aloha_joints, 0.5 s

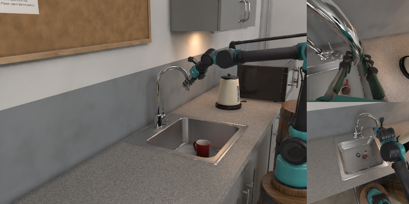R joints 96 -4 98 -19 47 -154, 82 -663 412, -31 -66 -69, -91 42 1, 22. Camera 1576 57 782, -81 -52 -28, -53 85 -3
[1.677, -0.078, 1.713, -0.339, 0.813, -2.685, 0.19]

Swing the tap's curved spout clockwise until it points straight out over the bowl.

[1.554, -0.233, 1.685, -0.340, 0.812, -2.668, 0.11]
